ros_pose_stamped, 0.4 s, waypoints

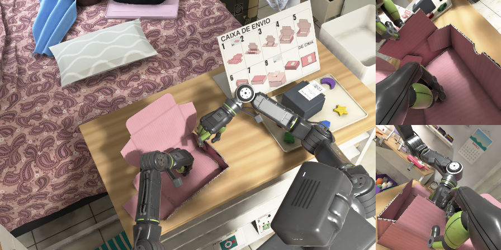R 526 -87 109, 0 48 -88, 0 88 48, 23, tips 17 21 106, 16 75 108, 6 44 74, -10 40 66, -21 39 60. L 534 8 11, 1 -5 -100, -4 100 -5, 0, tips 13 -57 117, 20 -38 119, 5 -39 119, -10 -43 56, -22 -42 51. Base. Camera -99 410 1347, 48 -33 -81, -62 -78 -5
right_pose: {position: {x: 0.5256, y: -0.0866, z: 0.1091}, orientation: {x: -0.002, y: 0.969, z: 0.245, w: 0.002}}
right_gripper: {position: 0.0230}
right_thumb: {thumb_x: 0.0167, thumb_y: 0.0215, thumb_z: 0.1056}
right_index: {index_x: 0.0163, index_y: 0.0752, index_z: 0.1079}
right_middle: {middle_x: 0.0061, middle_y: 0.0437, middle_z: 0.0737}
right_ring: {ring_x: -0.0099, ring_y: 0.0402, ring_z: 0.0656}
right_little: {little_x: -0.0212, little_y: 0.0390, little_z: 0.0600}
left_pose: {position: {x: 0.5338, y: 0.0084, z: 0.0113}, orientation: {x: -0.021, y: 0.999, z: -0.025, w: 0.004}}
left_gripper: {position: 0.0000}
left_thumb: {thumb_x: 0.0127, thumb_y: -0.0574, thumb_z: 0.1173}
left_index: {index_x: 0.0199, index_y: -0.0375, index_z: 0.1187}
left_middle: {middle_x: 0.0049, middle_y: -0.0390, middle_z: 0.1189}
left_ring: {ring_x: -0.0098, ring_y: -0.0426, ring_z: 0.0557}
left_little: {little_x: -0.0221, little_y: -0.0420, little_z: 0.0511}
base: {forward: 0.0000, left: 0.0000, turn_left: 0.000}

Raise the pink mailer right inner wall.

right_pose: {position: {x: 0.5273, y: -0.1353, z: 0.0960}, orientation: {x: 0.000, y: 0.980, z: 0.200, w: -0.002}}
right_gripper: {position: 0.0249}
right_thumb: {thumb_x: 0.0158, thumb_y: 0.0191, thumb_z: 0.1060}
right_index: {index_x: 0.0163, index_y: 0.0750, index_z: 0.1083}
right_middle: {middle_x: 0.0061, middle_y: 0.0436, middle_z: 0.0738}
right_ring: {ring_x: -0.0100, ring_y: 0.0402, ring_z: 0.0656}
right_little: {little_x: -0.0211, little_y: 0.0390, little_z: 0.0592}
left_pose: {position: {x: 0.5316, y: 0.0102, z: -0.0048}, orientation: {x: -0.020, y: 1.000, z: -0.021, w: -0.002}}
left_thumb: {thumb_x: 0.0177, thumb_y: -0.0661, thumb_z: 0.1127}
left_index: {index_x: 0.0199, index_y: -0.0375, index_z: 0.1194}
left_middle: {middle_x: 0.0054, middle_y: -0.0384, middle_z: 0.1191}
left_ring: {ring_x: -0.0099, ring_y: -0.0424, ring_z: 0.0558}
left_little: {little_x: -0.0215, little_y: -0.0412, little_z: 0.0514}
base: {forward: 0.0000, left: -0.0001, turn_left: 0.000}
